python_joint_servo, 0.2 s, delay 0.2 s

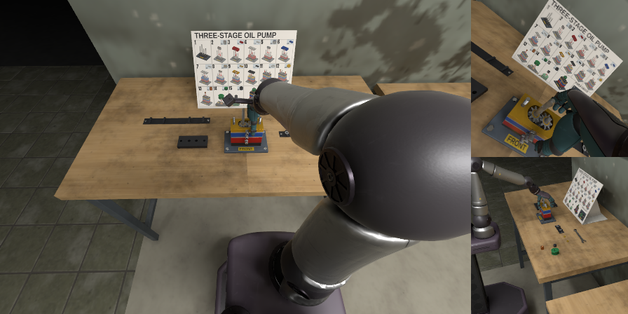R joints -55 8 -46 114 6 23 5, 506 106 105, 0 4 -100, 100 5 1, 71, tips 15 3 125, 21 90 126, 4 90 125, -12 90 122, -27 90 109. Torso joints 569. Camera 13 156 594, 57 1 -82, 2 -100 0
arm.servo_j([-0.967, 0.141, -0.801, 1.984, 0.104, 0.408, 0.084])
arm.gripper.move(0.071)
arm.move_thumb(0.015, 0.003, 0.125)
arm.move_index(0.021, 0.090, 0.126)
arm.move_middle(0.004, 0.090, 0.125)
arm.move_ring(-0.012, 0.090, 0.122)
arm.move_little(-0.027, 0.090, 0.109)
torso.move(0.569)

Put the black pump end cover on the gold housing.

arm.servo_j([-1.005, 0.099, -0.827, 1.948, 0.029, 0.474, 0.144])
arm.move_thumb(0.015, 0.004, 0.125)
arm.move_little(-0.028, 0.091, 0.109)
